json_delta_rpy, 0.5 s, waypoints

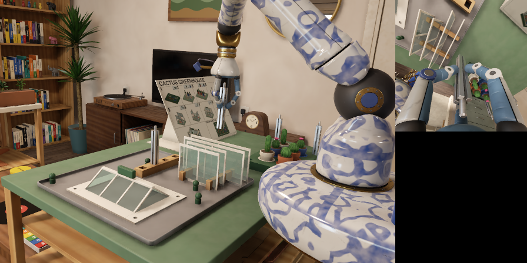R 503 -193 227, 1 1 -100, 1 -100 -1, 15, tips 0 -14 145, 15 8 146, -14 8 146. Base. Camera -59 727 410, 56 -79 -25, -80 -59 6

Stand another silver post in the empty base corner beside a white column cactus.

{"arm": {"position": {"x": -59.1, "y": -89.9, "z": -80.9}, "rotation": {"roll": -0.3, "pitch": 0.2, "yaw": 0.0}, "grip": 0.00, "thumb": {"thumb_x": 0.0, "thumb_y": 9.3, "thumb_z": -4.6}, "index": {"index_x": -14.5, "index_y": -7.0, "index_z": -7.9}, "middle": {"middle_x": 14.4, "middle_y": -7.1, "middle_z": -8.0}}, "base": {"forward": 0.1, "left": 0.1, "turn_left": 0.0}}
